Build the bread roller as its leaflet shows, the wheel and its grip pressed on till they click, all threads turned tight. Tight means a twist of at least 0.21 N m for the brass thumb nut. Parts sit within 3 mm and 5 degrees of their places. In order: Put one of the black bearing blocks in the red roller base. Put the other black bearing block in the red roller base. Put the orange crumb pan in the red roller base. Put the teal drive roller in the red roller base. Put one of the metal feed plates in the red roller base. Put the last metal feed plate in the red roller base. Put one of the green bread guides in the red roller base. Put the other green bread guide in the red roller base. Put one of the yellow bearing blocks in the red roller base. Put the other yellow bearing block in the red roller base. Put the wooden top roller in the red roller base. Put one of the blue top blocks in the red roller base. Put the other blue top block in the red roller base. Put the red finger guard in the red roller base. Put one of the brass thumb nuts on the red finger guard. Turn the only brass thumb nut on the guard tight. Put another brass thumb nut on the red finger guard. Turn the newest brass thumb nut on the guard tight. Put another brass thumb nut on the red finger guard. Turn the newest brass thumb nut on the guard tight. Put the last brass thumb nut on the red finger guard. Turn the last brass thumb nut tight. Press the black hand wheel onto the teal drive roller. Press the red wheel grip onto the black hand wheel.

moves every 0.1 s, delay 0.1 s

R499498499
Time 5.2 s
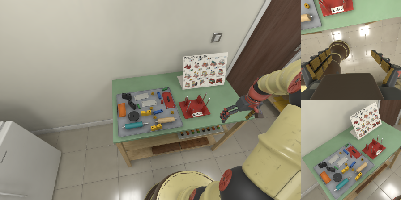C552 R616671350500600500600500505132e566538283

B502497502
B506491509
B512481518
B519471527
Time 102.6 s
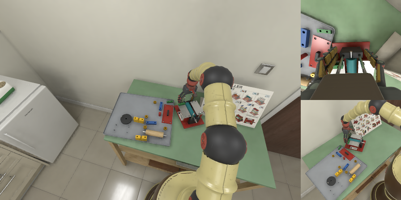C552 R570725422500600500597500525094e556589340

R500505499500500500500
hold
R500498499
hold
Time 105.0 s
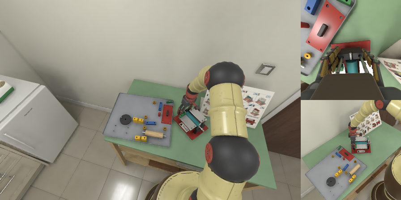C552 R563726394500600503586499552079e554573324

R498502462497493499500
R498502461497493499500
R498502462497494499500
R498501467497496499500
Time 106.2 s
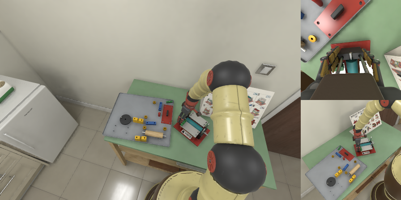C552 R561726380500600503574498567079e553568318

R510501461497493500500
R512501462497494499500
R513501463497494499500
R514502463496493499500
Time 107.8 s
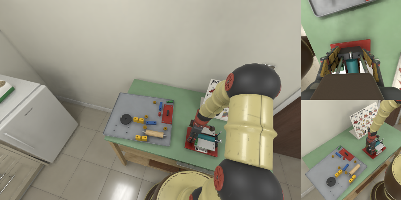C552 R570726349499600502536499593079e561561307

R504499498498498500500
R502499500498498500500
R502498501
R502498499499498500500
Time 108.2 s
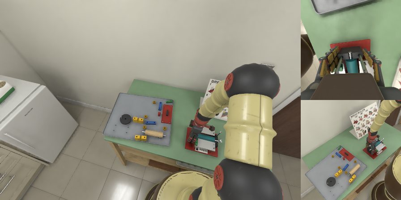C552 R569727351500600500536500593090e559561309

hold
hold
hold
hold
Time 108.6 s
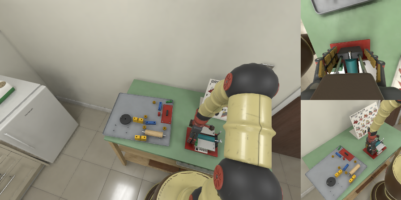C552 R569727351500600500535500594095e558561309

hold
R495498500
R487496502
R478488505
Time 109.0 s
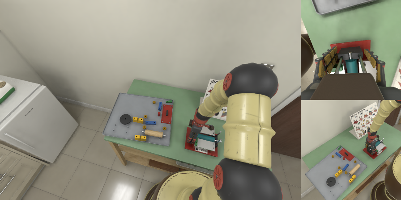C552 R566726351500600500535500594095e556561310

R473480509500499500460
R469475517500499500460
R468475527500499500460
R470479539500498501500
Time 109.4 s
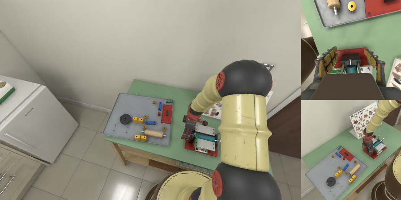C552 R555718358501600500534500594094e548557308

R473483548500497501500
R475486552500497501460
R475486552501497501460
R475486551501497501460
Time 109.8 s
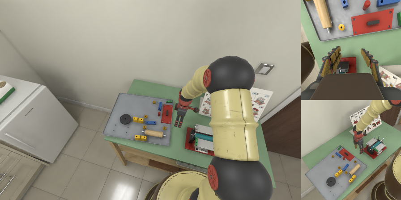C552 R544712378500600499530501595064e543559314

R475487551501497501462
R474490552
R474494553501498500500
R474499553501497500500
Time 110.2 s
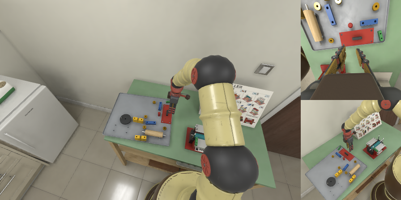C552 R534709399500600499527501596027e538566324

R474503552501497501500
R475506551501497501500
R476509551501497501500
R476512551501497500500
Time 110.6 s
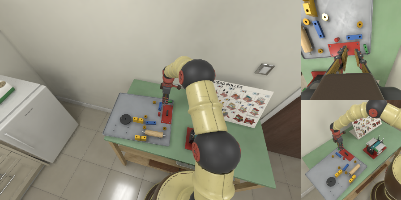C552 R524711420500600499522501597026e532579336

R476515550501498500500
R476517549502498500500
R478519544502498501500
R486522529502498501500
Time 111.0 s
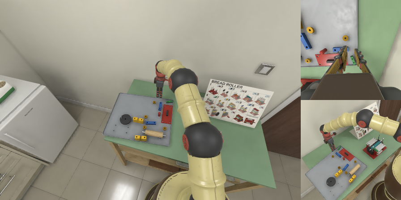C552 R515719440500600498519501598026e527600347

R494525513
R501520502
R502512499
R502504498
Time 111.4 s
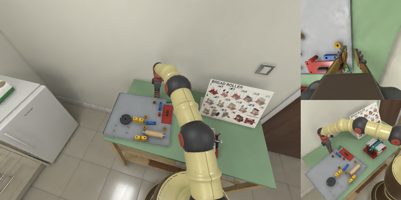C552 R513727444500600499518501598026e526608350

hold
R501499499
hold
hold
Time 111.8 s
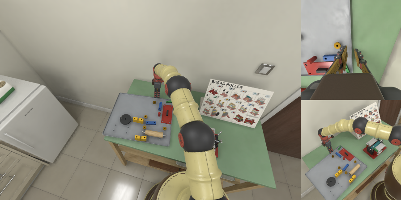C552 R513728444500600500519500598026e526609351

hold
hold
R502497498
hold
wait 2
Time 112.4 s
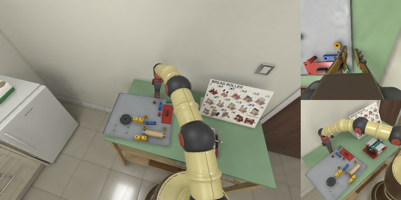C552 R513728444500600500519500598026e526608351

R501504500
R501510501
R501517500
R501517500501500500474
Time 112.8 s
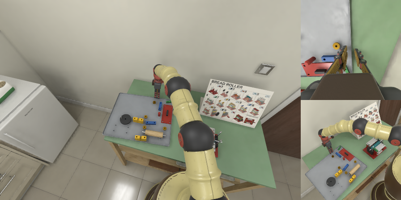C552 R513732444500600500519500598026e526612352

R501514499
R501508498
R501503498500500500500
hold
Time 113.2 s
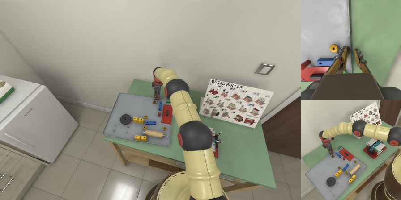C552 R513737444500600500519500598022e526615352

hold
hold
hold
R501498499
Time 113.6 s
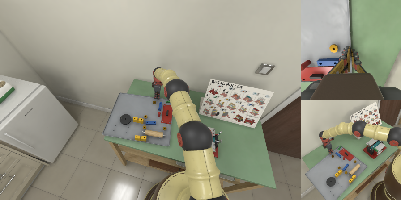C552 R513737444500600500519500598002e526615352

hold
hold
R505498497500501500500
R510498494500502500500
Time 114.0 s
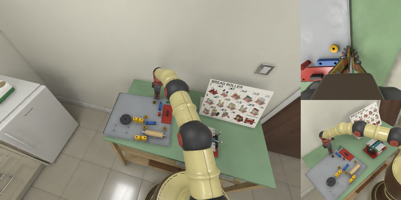C552 R513737444500600500519500598002e526615352

R516498491500504500500
R519498489500504500500
R519498488500505500500
R519498488500505500500
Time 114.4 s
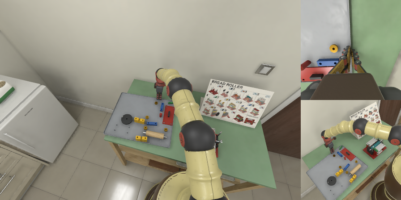C552 R519737441500600500523500597002e529611351

R518498488500505500500
R518498488499505500500
R517498488499505500500
R518498488500506500500
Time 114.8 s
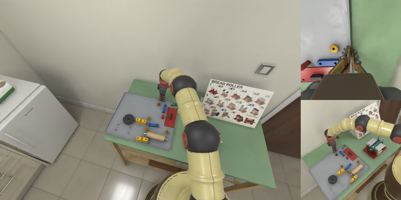C552 R526737437500600500529500596002e533607350

R518498487500506500500
R517498487500506500500
R516498487499505500500
R516498487499505500500
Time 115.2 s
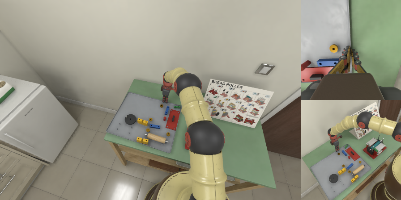C552 R532737433500600500535500594002e536603348

R517498487500506500500
R517498487500506499500
R516498487500506499500
R516498486499506500500
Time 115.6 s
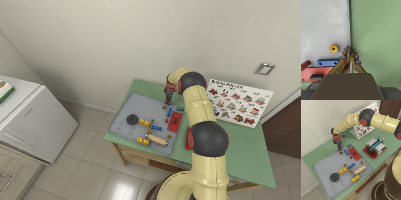C552 R537737428500600501540500591002e539599346

R515498487499506500500
R514498487500506500518
R512498489500505499500
R509498491
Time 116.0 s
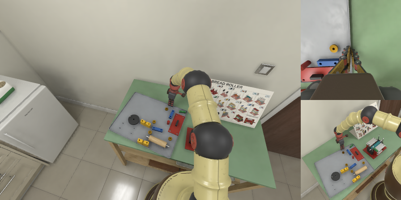C552 R542737423500600501545499589002e542596344

R505498495499503500500
hold
R501498499
hold
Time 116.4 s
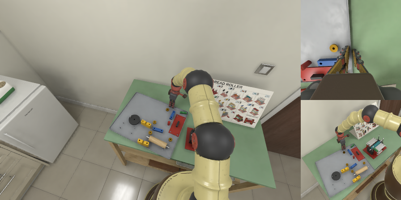C552 R544737422500600500548500588021e542596344

hold
hold
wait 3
R499499499
hold
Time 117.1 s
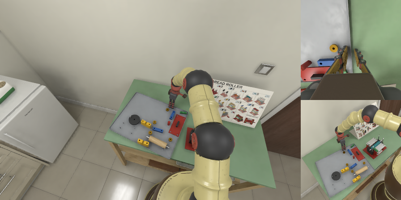C552 R544737422500600500548500588024e542596344

hold
hold
R501491499
R502482498501500500497
R507470494501497500500
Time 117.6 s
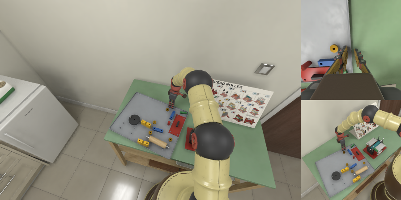C552 R543735422500600500548500588024e542593343

R514466485500493500500
R526471476500488500500
R535482467499485500500
R540492464499483500500
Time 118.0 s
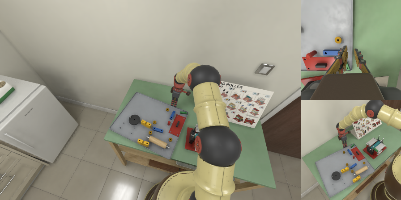C552 R551724416500600501537499593020e547582336

R536496468499484500500
R524506478499489500500
R511515489
R502517496
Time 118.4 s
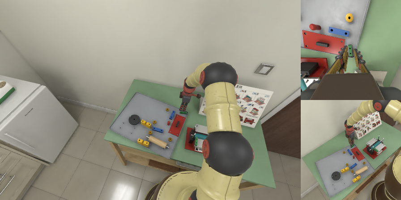C552 R562724406499600501519500598021e552580334

R499511499
R499503500
hold
hold
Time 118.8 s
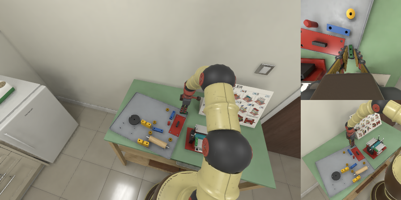C552 R562729405500600500519500598021e553582334

hold
hold
R502503499500499500497
R504508498501498500500
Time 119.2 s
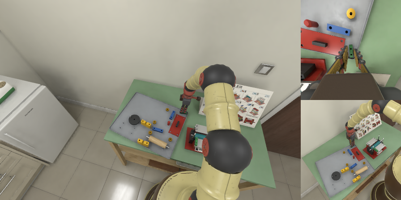C552 R562729405500600500519500598021e553582335

R504513498
R502513498501499500479
R500511499
R500509499
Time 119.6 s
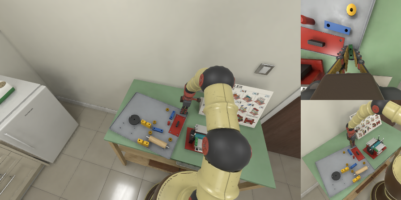C552 R563734405500600501517499598014e553585336

R500509498
hold
R500509498499500500500
hold
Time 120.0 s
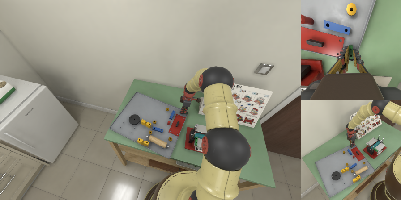C552 R564734406500600501517499598013e554586338

hold
R500509498500500500513
hold
hold
hold
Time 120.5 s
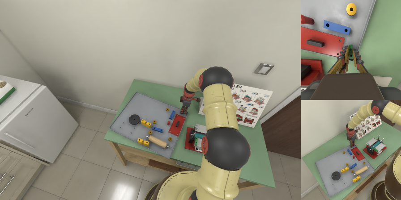C552 R564734407500600500517500598013e554586338

hold
hold
hold
hold
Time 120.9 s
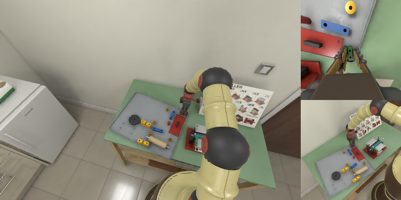C552 R563737405500600500517500598025e553587337

hold
hold
hold
R500490500
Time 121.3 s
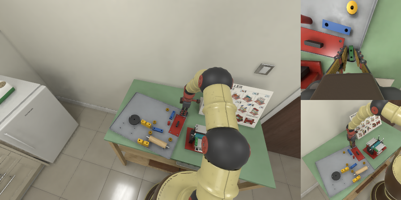C552 R563737405500600500517500598026e554586337

R500480499500500500493
R498466500
R496463500
R496481501
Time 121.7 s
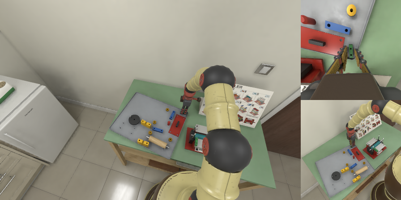C552 R563728404500600501517499598026e552579333

R497507500
R499520498
R500513500
R501504499
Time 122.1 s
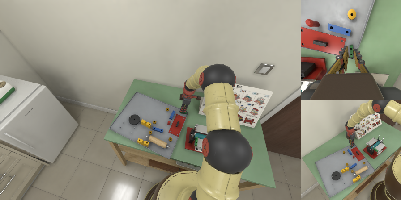C552 R562730405500600500517500598019e552582335

hold
hold
hold
hold
